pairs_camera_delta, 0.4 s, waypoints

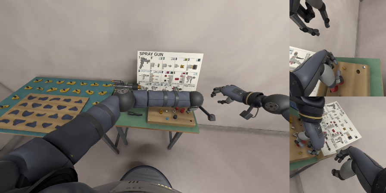R 419 10 560, 4 31 95, -51 -81 28, 30, tips 15 24 125, 24 69 126, 6 69 125, -10 40 66, -22 39 59. L 296 88 625, -10 56 82, -83 41 -38, 10, tips 17 -30 107, 17 -65 108, 6 -44 74, -10 -40 66, -21 -39 60. Base. Camera 1394, 0 -67 -74

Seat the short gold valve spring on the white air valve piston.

R: position x=+0 y=+0 z=+0 grip=+1 thumb thumb_x=+0 thumb_y=+0 thumb_z=+0 index index_x=-1 index_y=+1 index_z=+0 middle middle_x=+0 middle_y=+0 middle_z=+0 ring ring_x=+0 ring_y=+0 ring_z=+0 little little_x=+0 little_y=+0 little_z=+0 | L: position x=+0 y=+8 z=+9 rotation rx=-0.1 ry=-0.1 rz=-0.1 grip=-1 thumb thumb_x=+0 thumb_y=+0 thumb_z=+0 index index_x=+0 index_y=+0 index_z=+0 middle middle_x=+0 middle_y=+0 middle_z=+0 ring ring_x=+0 ring_y=+0 ring_z=+0 little little_x=+0 little_y=+0 little_z=+0 | base forward=+0 left=+0 turn_left=+0.0
